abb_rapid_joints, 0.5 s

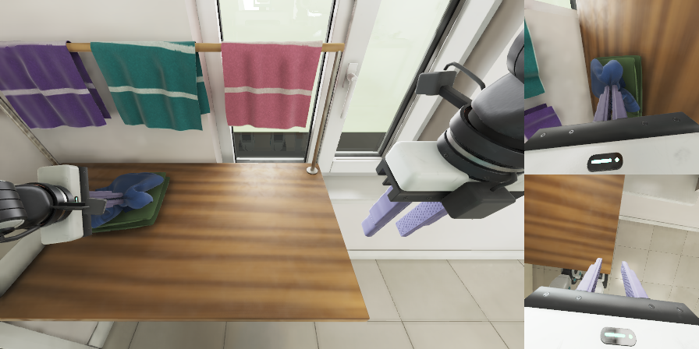R joints 121 57 -93 134 -71 93 -102, 333 -201 192, 17 0 -98, 0 -100 0, 46. L joints 107 85 -116 135 -138 63 -18, 478 364 93, 69 11 -72, -71 -12 -70, 4. Torso joints 272. Base. Head 0 42. Camera 154 0 468, 74 0 -67, 0 -100 0
T_ROB_R: MoveAbsJ [121.0,56.6,-92.6,134.1,-71.3,92.8,-102.3], vmax, fine, tool0;
T_ROB_R: g_MoveTo 46.1;
T_ROB_L: MoveAbsJ [107.1,85.5,-116.4,135.1,-137.8,63.2,-17.6], vmax, fine, tool0;
T_ROB_L: g_MoveTo 4.5;
Set_torso [272.1];
Set_base [0.0,0.0,0.0];
Set_head [0.0,42.0];

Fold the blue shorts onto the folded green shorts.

T_ROB_L: MoveAbsJ [102.9,85.9,-118.8,135.1,-145.9,59.3,-14.5], vmax, fine, tool0;
T_ROB_L: g_MoveTo 0.0;
Set_base [-0.2,0.1,0.0];
Set_head [-0.1,42.0];
